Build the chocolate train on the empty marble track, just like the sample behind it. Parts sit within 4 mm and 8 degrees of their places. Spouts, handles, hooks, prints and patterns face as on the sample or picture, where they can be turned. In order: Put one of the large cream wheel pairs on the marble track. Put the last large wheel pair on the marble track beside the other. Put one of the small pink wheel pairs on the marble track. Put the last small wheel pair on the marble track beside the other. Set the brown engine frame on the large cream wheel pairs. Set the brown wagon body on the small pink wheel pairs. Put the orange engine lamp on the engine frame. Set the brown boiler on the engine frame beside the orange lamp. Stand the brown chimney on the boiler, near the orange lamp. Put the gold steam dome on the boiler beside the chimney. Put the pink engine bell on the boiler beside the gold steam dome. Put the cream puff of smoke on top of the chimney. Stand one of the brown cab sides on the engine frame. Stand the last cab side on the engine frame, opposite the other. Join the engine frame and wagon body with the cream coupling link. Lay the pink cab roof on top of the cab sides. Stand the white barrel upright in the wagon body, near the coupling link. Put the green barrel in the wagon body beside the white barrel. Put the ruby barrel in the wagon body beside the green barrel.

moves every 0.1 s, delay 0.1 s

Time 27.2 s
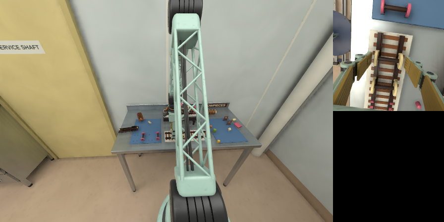C535 R514680429500600500495500600092e516485387

R463483498
R453492498
R450500499
R453504498
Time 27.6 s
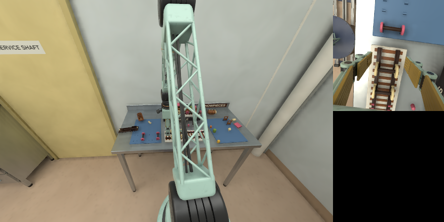C535 R499673428501600501495499600092e506480380

R463507498
R472508499
R484508500
R493507500
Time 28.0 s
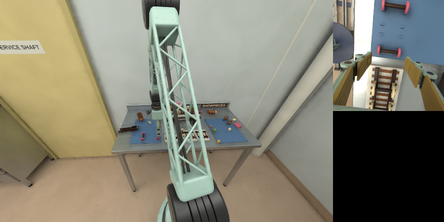C535 R483675427502600500495500600092e494483380

hold
R500501500
hold
hold
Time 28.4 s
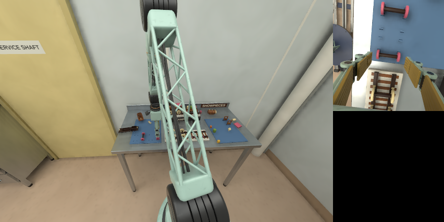C535 R481677428501600500495500600092e493484382

R500507499
R500515500
R500522500
R500524500
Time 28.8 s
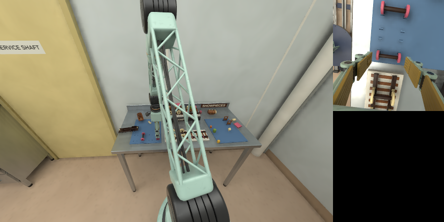C535 R481680427500600500495500600092e492486384

R500519500
R500512500
hold
hold
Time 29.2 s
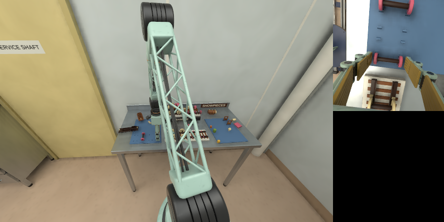C535 R481688427500600500495500600092e491492390

R500500500
hold
R500500500500499500479
hold
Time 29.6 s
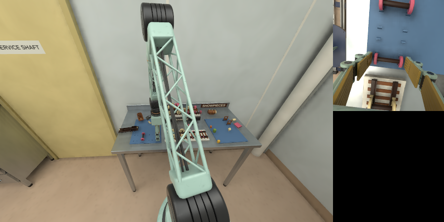C535 R481688427500600500494500600092e491492390

hold
hold
hold
hold
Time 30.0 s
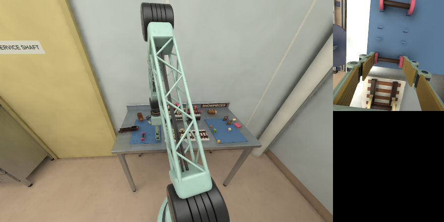C535 R481688427500600500494500600075e491492390

hold
R500500500500500500495
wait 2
R500493500
R501485500
R506473500
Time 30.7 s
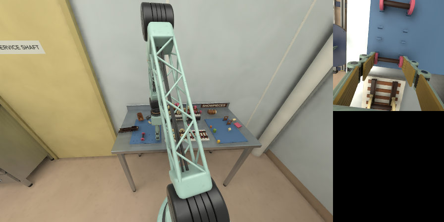C535 R481687427500600500494500600074e491491389

R513465501
R527465501
R540472502
R550483503
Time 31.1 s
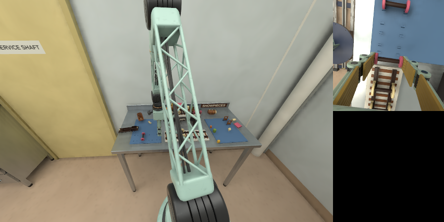C535 R487673428500600501493499600074e498481380

R553491503
R554497504
R555500503
R556501503
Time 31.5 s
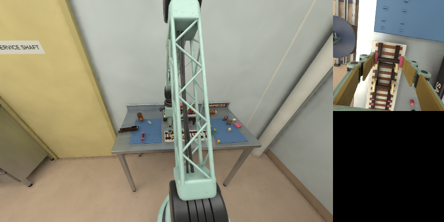C535 R509668429498600500494500600074e514477378

R555501503
R555501503
R555502503
R556502503
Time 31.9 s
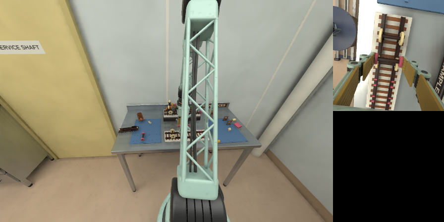C535 R533668430498600500494500600074e530478378

R555502503
R555503503
R555505503
R553509502
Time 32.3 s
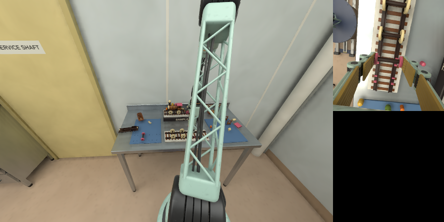C535 R557669432498600500494500600074e546480378

R548513502
R537517502
R525518502
R513515500
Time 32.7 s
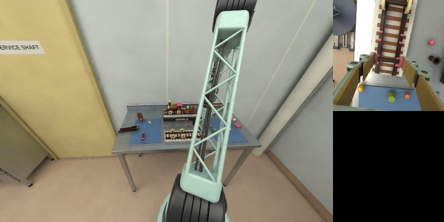C535 R578674433498600500494500600074e559486380

R504511500
hold
hold
R500500500
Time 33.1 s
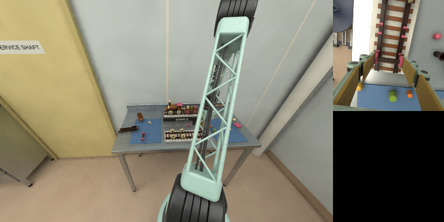C535 R581679433500600500494500600074e562489383

hold
R500501500
R500504500
R500508500
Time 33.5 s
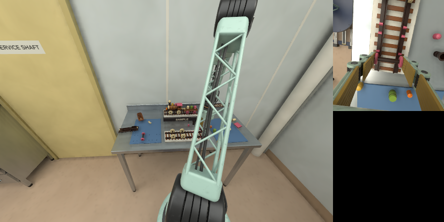C535 R581679433500600500494500600074e562489383

R500510500
R500509500
R500506500
R500504500
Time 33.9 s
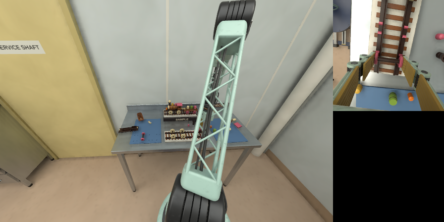C535 R581683433500600500494500600074e563491386

R500502500
hold
hold
R500500500500500500518
